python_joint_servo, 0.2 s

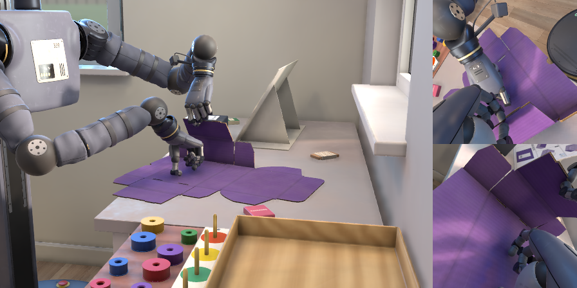R joints 42 8 -58 92 43 -68 -20, 487 110 0, 18 -2 -98, 19 98 2, 31, tips 15 15 107, 16 79 108, 6 43 74, -10 40 66, -21 39 60. L joints 51 44 -40 109 76 -100 -41, 474 220 123, 9 36 -93, -2 93 36, 0, tips 17 -42 105, 19 -56 108, 6 -45 63, -10 -43 57, -22 -42 51. Torso joints 634. Base. Camera 1200 -1144 436, -43 87 -24, 89 45 0
right.servo_j([0.733, 0.133, -1.019, 1.604, 0.751, -1.184, -0.355])
right.gripper.move(0.031)
right.move_thumb(0.015, 0.015, 0.107)
right.move_index(0.016, 0.079, 0.108)
right.move_middle(0.006, 0.043, 0.074)
right.move_ring(-0.010, 0.040, 0.066)
right.move_little(-0.021, 0.039, 0.060)
left.servo_j([0.890, 0.775, -0.706, 1.911, 1.329, -1.752, -0.714])
left.gripper.move(0.000)
left.move_thumb(0.017, -0.042, 0.105)
left.move_index(0.019, -0.056, 0.108)
left.move_middle(0.006, -0.045, 0.063)
left.move_ring(-0.010, -0.043, 0.057)
left.move_little(-0.022, -0.042, 0.051)
torso.move(0.634)
base.move(0.000, 0.000, 0.000)

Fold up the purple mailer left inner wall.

right.servo_j([0.721, 0.130, -1.032, 1.565, 0.750, -1.165, -0.375])
right.gripper.move(0.035)
right.move_thumb(0.015, 0.013, 0.110)
right.move_index(0.016, 0.083, 0.111)
right.move_middle(0.006, 0.043, 0.075)
left.servo_j([0.860, 0.852, -0.669, 1.872, 1.415, -1.686, -0.798])
left.gripper.move(0.001)
left.move_thumb(0.021, -0.061, 0.091)
left.move_index(0.023, -0.038, 0.094)
left.move_little(-0.021, -0.042, 0.051)
base.move(0.000, 0.000, -0.001)
